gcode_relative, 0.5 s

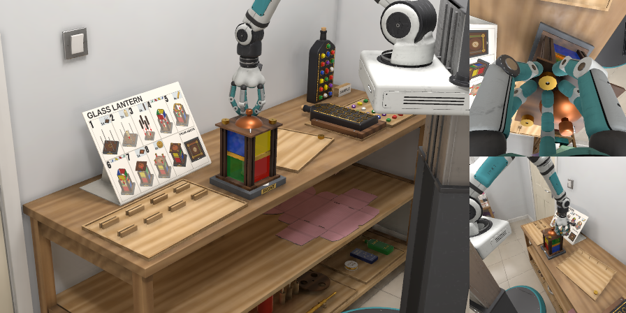R 481 -296 225, 0 1 -100, -30 95 0, 32, tips 0 -24 146, 23 -7 147, 14 19 147, -14 19 146, -23 -7 147. Base. Camera 449 1872 988, 3 -92 -39, -100 -4 1

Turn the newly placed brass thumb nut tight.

G91 G1 X0.0 Y0.5 Z0.0 A0.1 B0.2 C21.4 S6.4
M100 (thumb) 0.0 5.1 -2.0
M100 (index) -6.6 1.7 -2.8
M100 (middle) -3.8 -5.4 -2.9
M100 (ring) 4.4 -4.5 -2.7
M100 (little) 6.5 2.6 -2.7
